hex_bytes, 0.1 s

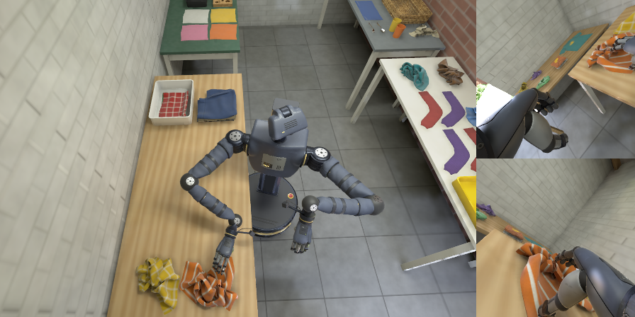R -78 1374 227, -21 76 -61, -25 -65 -72, 93, tips 15 -7 124, 21 101 125, 4 101 125, -13 101 122, -28 101 104. L 256 1220 303, -2 100 -8, 27 8 96, 52, tips 15 -13 124, 21 -80 125, 4 -81 125, -13 -80 122, -27 -82 110. Base. Camera 1423, -1 85 53, 100 1 0

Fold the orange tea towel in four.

7EC7DA7DF80080080000180080080080080080080080080080080080080080080080080080080080080074D800800800800800800800800800800800800800800800800800800
